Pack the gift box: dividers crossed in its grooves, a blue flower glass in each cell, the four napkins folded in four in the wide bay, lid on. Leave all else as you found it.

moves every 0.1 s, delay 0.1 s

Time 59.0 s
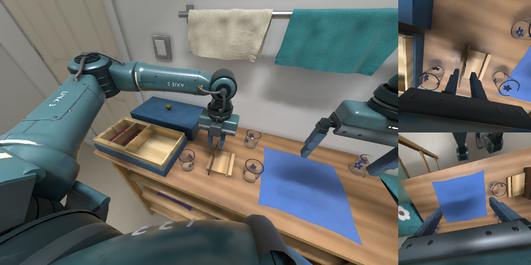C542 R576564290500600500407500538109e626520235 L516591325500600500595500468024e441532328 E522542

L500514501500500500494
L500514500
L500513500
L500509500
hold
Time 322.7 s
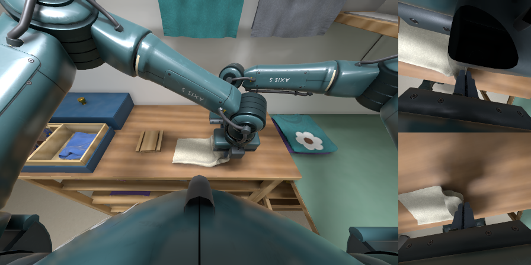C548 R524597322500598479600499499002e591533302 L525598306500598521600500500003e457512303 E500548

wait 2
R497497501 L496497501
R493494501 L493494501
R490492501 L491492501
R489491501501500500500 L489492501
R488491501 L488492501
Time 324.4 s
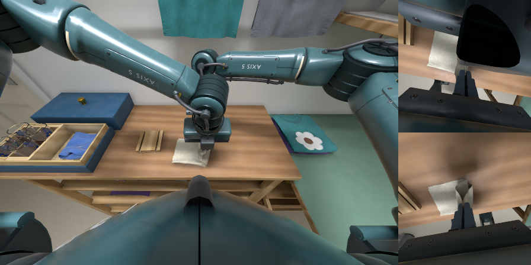C548 R505590324500598479600500499002e574530307 L506590308500598521600500500003e437506301 E500548

R483508502 L482509502
R484509502 L484510502
R485511502 L485511502
R486512501 L486512501
R487513501 L487512501
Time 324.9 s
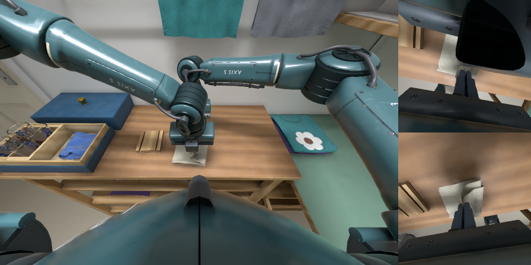C548 R496594325500598479600500499002e566533309 L497595309500598521600500500003e429508301 E500548

R489513501 L489512501
R491513501 L491513501
R492512501 L492513501
R493512501 L493512501
R494512500 L494511500
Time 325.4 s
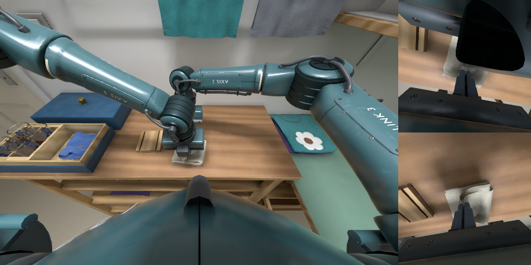C548 R490601325500598479600500499002e559537309 L491602310500598521600500500003e425512301 E500548

R495510500 L495510500e498503501
R497506500 L497506500e499500500
hold
hold
hold
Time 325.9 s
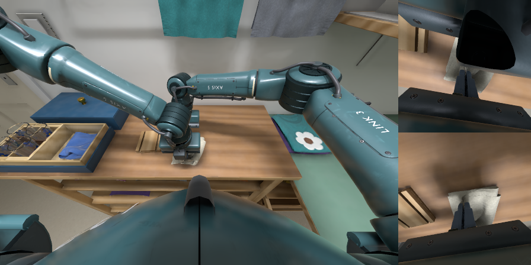C548 R488605326500598480600500499002e557539309 L489605310500598521600500500003e424513301 E500548

hold
R500501501 L499502500
R499503502500500499510 L497503501
R497504501500500499505 L496504501
R496503501500500500512 L495504500500500500510
R495501501500500501500 L494503500
R495500500500500501519 L493501500501500501520
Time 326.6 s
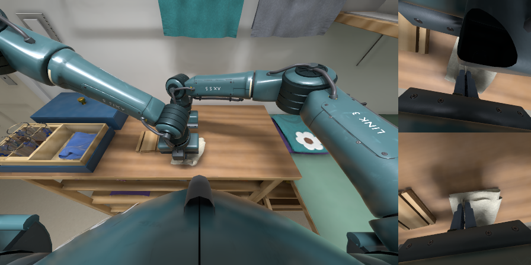C548 R487606326500598479600500499008e556540309 L488607310500598521600500499006e423514301 E500548

R494499500500500501500 L493500500
R493499500500500502514 L494499500500500501516
R493499500 L494499501
R494500500500500501510 L493499500500500501512
R495500500 L494499500500500502500
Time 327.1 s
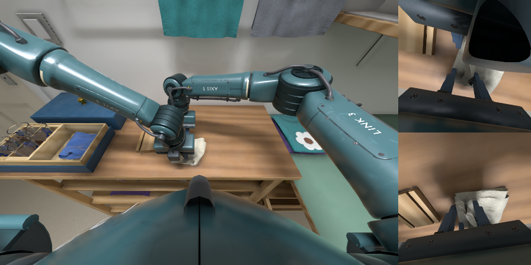C548 R484606326498598479600502499038e554540309 L484607310499598521600501500037e420514300 E500548

R496499500500500501500 L496500500
L498500500
hold
hold
hold
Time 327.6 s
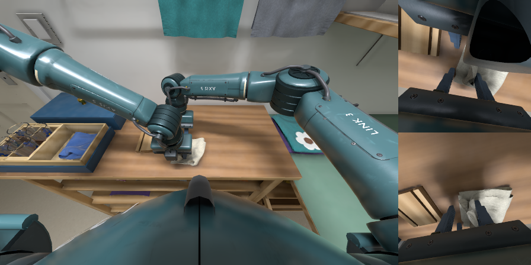C548 R482606326497598479600503499046e553540309 L482606310497598521600503500046e420513300 E500548

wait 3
R500501500500500498500 L499501500500500498500
R500502500500500497500 L498502500500500497500
R499503499500500496500 L497503500500500497500
R499503500500500496500 L498503500500500496500
R500503500500500496500 L498502500500500496500
R500503500500500497500 L498502500500500497500
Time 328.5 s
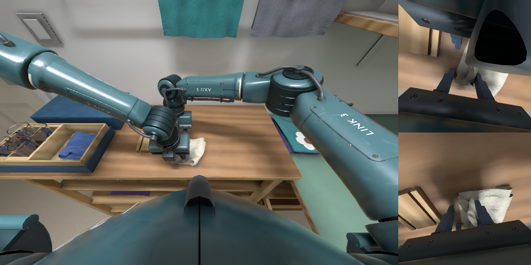C548 R482607326502598479600498499046e549540309 L481608310502598521600498499046e416515299 E500548

R500501500500500498500 L500501500500500498500
hold
L500500500
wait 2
R500502500 L500501500
R500503499 L500502500
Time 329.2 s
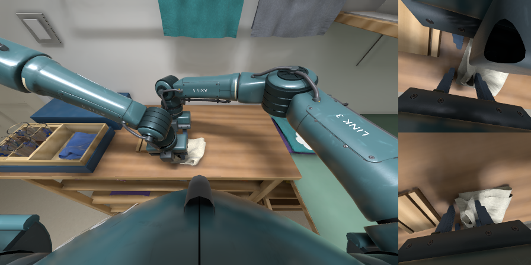C548 R482608326505598479600495499046e547540308 L481608310505598521600495500046e413516298 E500548

R500503499 L500502501
R500503499 L500502501
R500504499
L500503500
hold
hold
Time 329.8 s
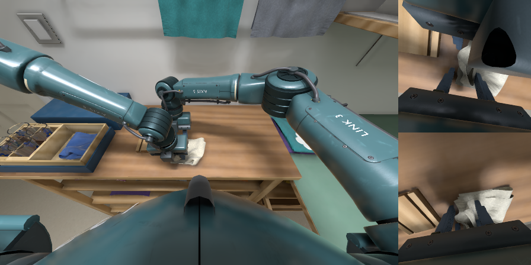C548 R482608326505598480600495499046e547541309 L481609310505598521600495500046e414516299 E500548

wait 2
R501503499499500499494 L500502500499500499495
R502503499 L501502500
R503503499499500499490 L503502500500500499492
R504503500 L504502500500500499500
R503503500500500499495 L504502501500500498494
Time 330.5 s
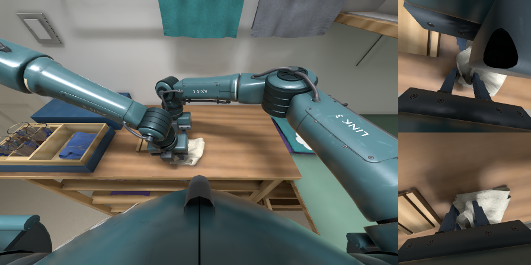C548 R483608326506598479600494499036e547541309 L481608310506598521600494500037e413516299 E500548

R504503500500500498500 L504502501
R504504500500500498495 L504502501500500498494
R504504500 L505503500
R505503500499500498494 L504502500500500498495
R506503500 L505502500500501497500
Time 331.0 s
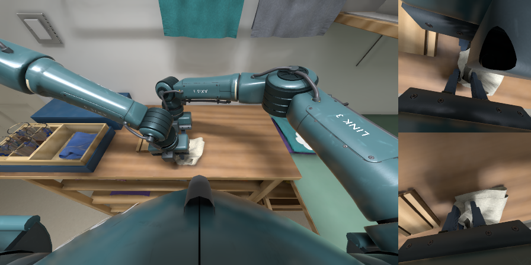C548 R484608326508598479600492499023e548541309 L483608310508597521600492500023e414517299 E500548

R504504500500500498495 L503502500500501497495
R504504500500500497500 L504503500
R504503500500499497494 L504503500499500498494
R505503500 L505502500499500497500
R505503500500500498496 L504502500500500498494
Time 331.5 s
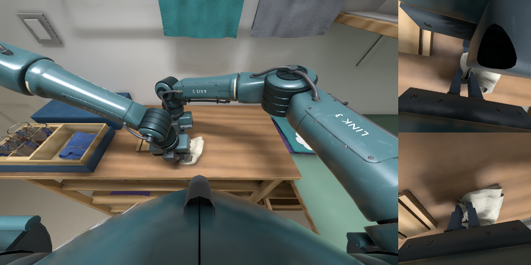C548 R485608326511597479599488500013e547540309 L484608310511597521599489499015e413517299 E500548

L503502500500500499500
R504504500499500499496 L503503500499500500493
R504503501 L504503500
R504504501500500500500 L503503500500500500494
R503504501 L502503500500500500494
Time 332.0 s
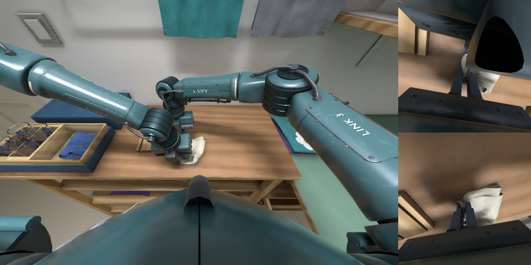C548 R487608326513597479599487500007e547540309 L486608310512597521599487499012e413518299 E500548

L501502500499500500494
R502503501 L501503500
hold
R502504501 L500502500500500500500
L500503500
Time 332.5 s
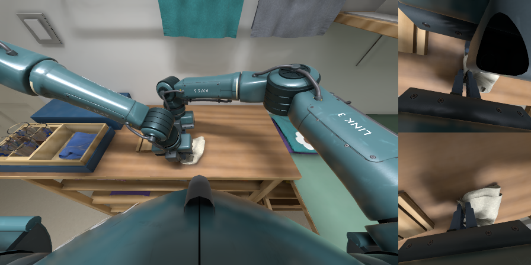C548 R487608326513597479599487500006e548540309 L486608310513597521599487500009e414518300 E500548

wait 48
R501503501
hold
hold
R501501501500500504500 L500501501499500504500
R501498501500500508500 L500498501499500507500
R502496501500500509500 L501496500500500509500
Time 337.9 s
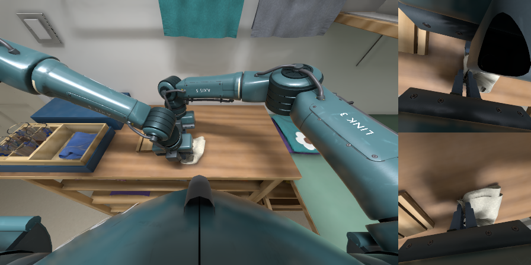C548 R487607326509597479600491500005e549540309 L486608310509597521600490500009e415518300 E500548

R502494500500500508500 L501493500500500508500
R502492500500500505495 L502491500500500505500
R502491500 L503490500
R502490500 L503490500
R503490500 L502490500
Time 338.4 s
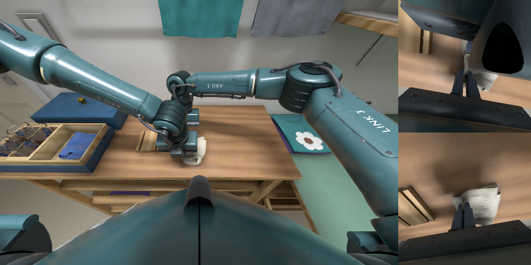C548 R488603326500598479600500500002e557538309 L487604310500598521600500500008e421513301 E500548

R503490500 L503490500
R503491500 L503490500
R503491500 L503491500
R503492500 L502492500
R502493500 L502493500
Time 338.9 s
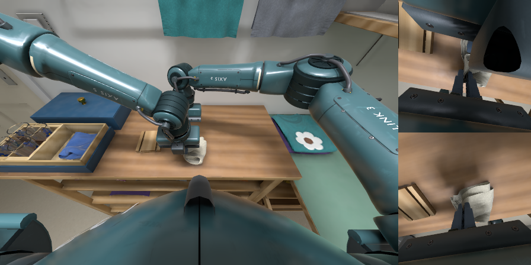C548 R490598326500598479600500500002e559536309 L489599310500598521600500500008e421511300 E500548

R502494500 L502494500
L502496500
hold
hold
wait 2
R498503500 L498504500
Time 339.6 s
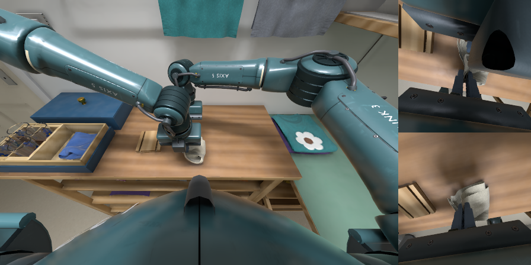C548 R491596326500598479600500500002e560534309 L489596310500598521600500500008e421510299 E500548

R496506500 L496507500
R494509500 L495510500
R494511500 L495511500
R496512499 L496512500e500502501
R497511499 L496511500e501502501
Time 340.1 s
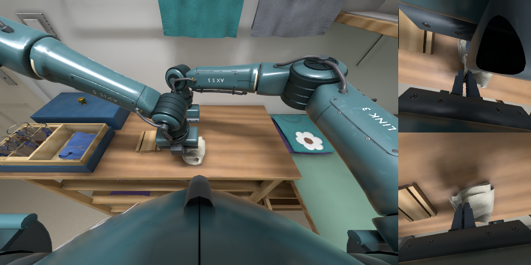C548 R488600326500598479600500500002e557536309 L487601310500598521600500500008e420512300 E500548

R497510500 L498510500
R497509501500501501510 L498509500
R496506500 L499505500
R495502500500500500522
R493500500
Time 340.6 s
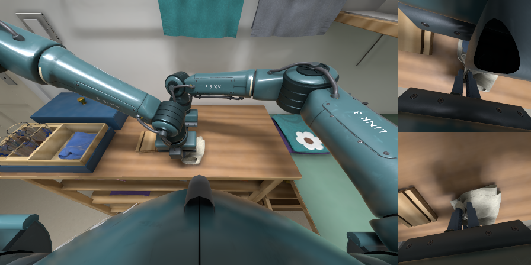C548 R486605326499598479600501499016e556539309 L486605310500598521600500500008e421513300 E500548

R493500500500500500526
R493500500 L500501500
R493500500500500500522
R493500500
R494500500
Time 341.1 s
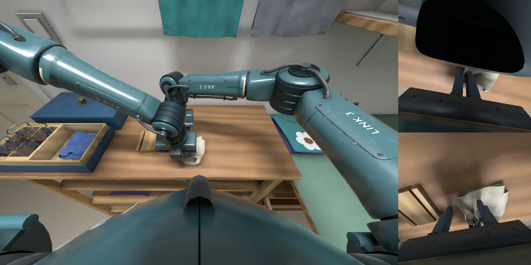C548 R483605326500598479600500499059e552539309 L486605310500598521600500500008e421513300 E500548

R496500500
hold
hold
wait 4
R501502500501500499500 L500498500
R501504501501500498500 L500496500
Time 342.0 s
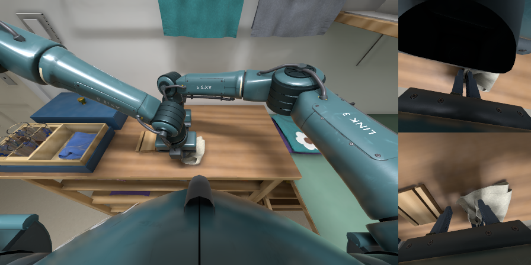C548 R481605326500598479600500499060e550540309 L486605310500598521600500500008e421513300 E500548

R500504501500500497500 L501494500
R500504501500500497500 L501494500
R500505500500500498500 L501495500500501501500
R501504500500500498500 L501496500
L501497500500500500500
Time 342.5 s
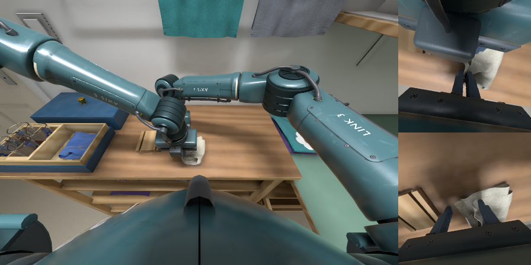C548 R482607326504598480600496499060e548540308 L487602310500598521600501499008e421512300 E500548

R500501500
hold
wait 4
R501500500500500499492
R503501500499500498484
R504501501
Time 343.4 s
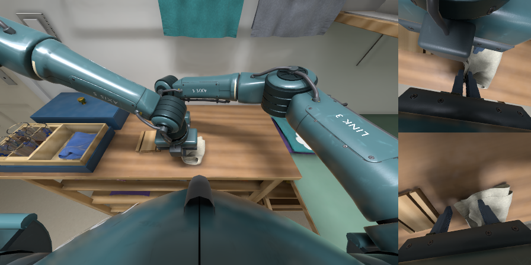C548 R482608326505598480600494499057e547541308 L487602310500598521600500499008e421512300 E500548

R505501500500500499488
R505500500
R505500500500500499490
R505500500500500499490
R505500500500500498490
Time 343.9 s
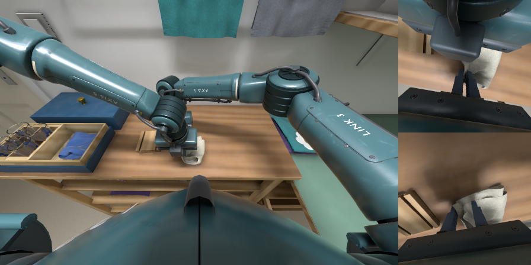C548 R484608326508597479600492499027e548540309 L487602310500598521600500499008e421512300 E500548

R505500500
R504501500500500498493
R505501501500500498500
R505501500500500497494
R505501500
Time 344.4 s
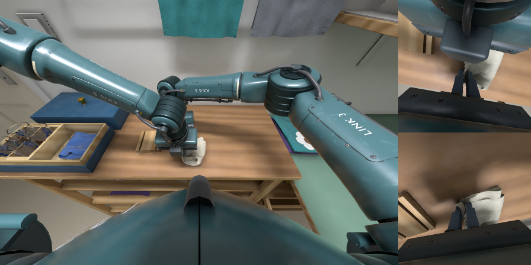C548 R487608326511597479599489499011e548540309 L487602310500598521600500499008e421512300 E500548

R504502500500500498500
hold
R502502500
hold
R501502500500500500490
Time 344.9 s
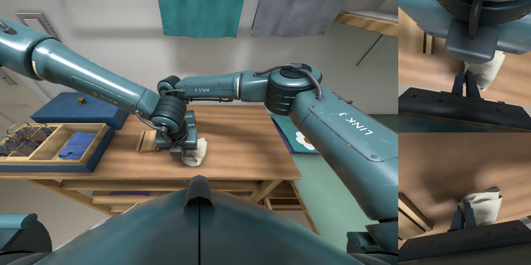C548 R488607326513597479599486499004e549539309 L487602310500598521600500499008e421512300 E500548

hold
hold
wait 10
R500500500499500502500 L501499500
R500497500499500504500 L502497500
R500495499500500506500 L502495500
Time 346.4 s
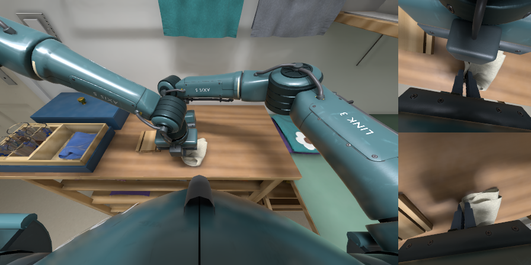C548 R489607326513597479599487499003e549539309 L487602310500598521600500499008e421512300 E500548

R500493499500500507500 L502495500
R500491500500500507500 L503495500
R500490500500500507500 L503494500
R501489500 L502494500
R502489500500500502500 L502494500
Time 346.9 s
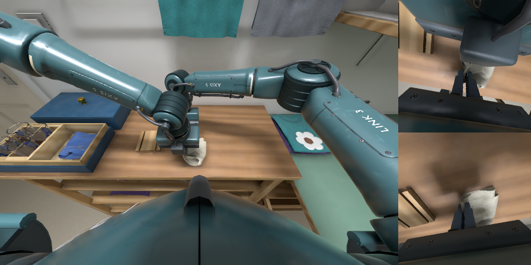C548 R489603326502598479600498500003e556538309 L488599310500598521600500499008e421510299 E500548

R502489500 L503494500
R503490500 L503494500
R503491500 L503494500
R502491500 L502494500
R501492500 L502495500
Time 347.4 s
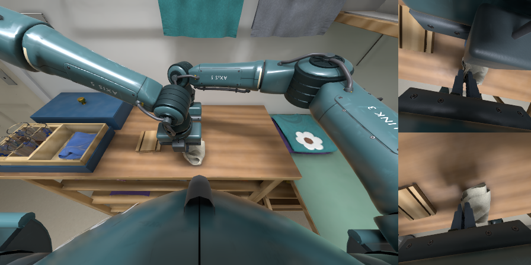C548 R490597326500598479600500499003e559535309 L490595310500598521600500499008e422509299 E500548

R501493500 L501496501
R501496500 L501498500
hold
hold
hold
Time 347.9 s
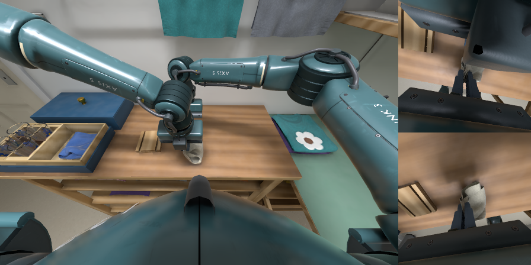C548 R491594326500598479600500500003e560534309 L490594310500598521600500499008e422508298 E500548

hold
R505493500 L505494500
R510485500 L511486500
R514479501 L515481500
R515477500 L516479500
R515475500 L516477500
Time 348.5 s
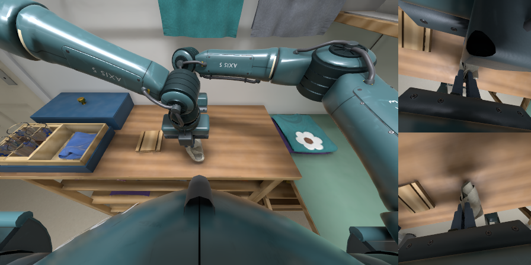C548 R495588326500598479600500499003e563531309 L495588310500598521600500499008e425506298 E500548

R516474500 L516475500e511487496
R516473500 L515473500500499499500e510487495
R514472501 L514473500e508488495
R511473500 L511474500500500500500
R509474500 L509475500
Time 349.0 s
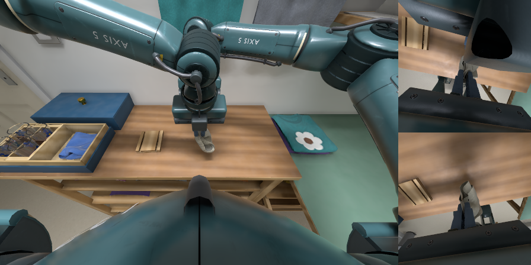C548 R503574326500598479600500500003e571524307 L503574310500598521600500500008e430500296 E500548

R507476500 L507477500
R506480500 L505481500
R503489500 L503488500
hold
hold
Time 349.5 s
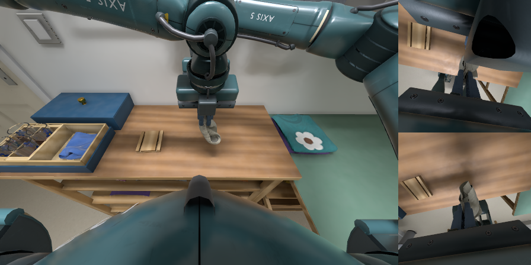C548 R506564326500598479600500499003e573519305 L506564310500598521600500500008e432496294 E500548

hold
R500500500
B500501500
B500503500
B500507500
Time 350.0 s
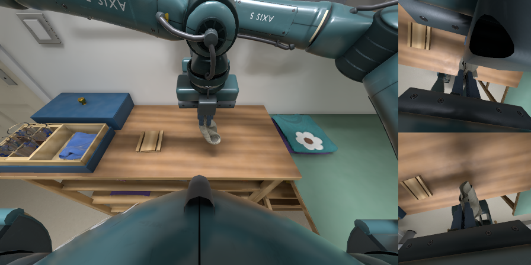C548 R506564326500598479600500500003e573519305 L506565310500598521600500500008e432496294 E500548

B500511500
B500514500
B500517500
B500520500
B500522500
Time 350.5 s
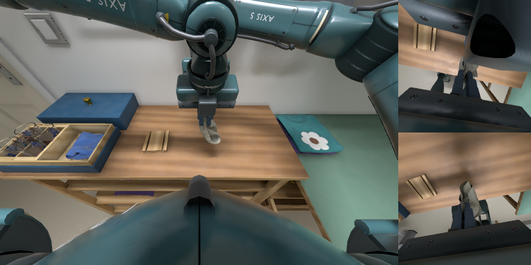C548 R506564326500598479600500500003e574519305 L506565310500598521600500500008e433496294 E500548

B500525500
B500527500
B500530500
B500532500
B500534500
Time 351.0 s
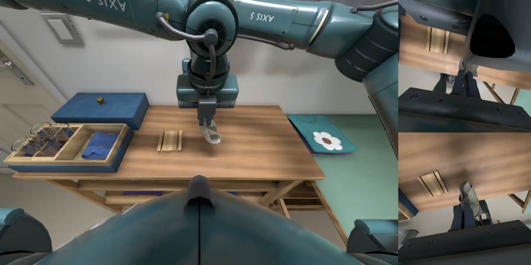C548 R506564326500598479600500500003e575519305 L506565310500598521600500500008e433496294 E500548

B499535501
B499537501
B500538500
B500539500
B500539500
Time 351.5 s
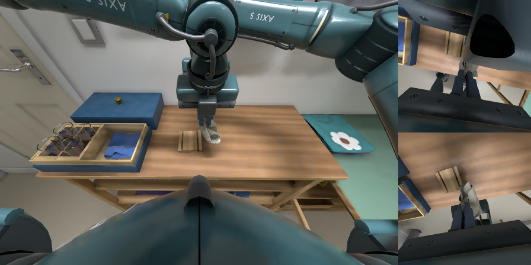C548 R506564326500598479600500500003e575519305 L506565310500598521600500500008e434496294 E500548

B500540500
B500540500
B500540500
B500539500
B500538500
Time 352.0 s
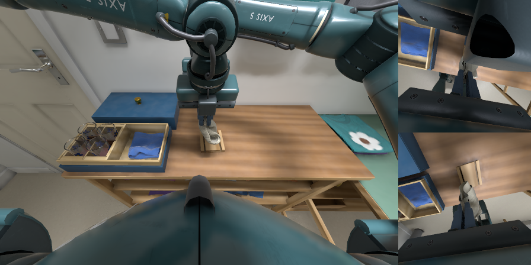C548 R506564326500598479600500500003e575519305 L506565310500598521600500500008e434496294 E500548

B500537500
B500536500
B500535500
B500533500
B500531500
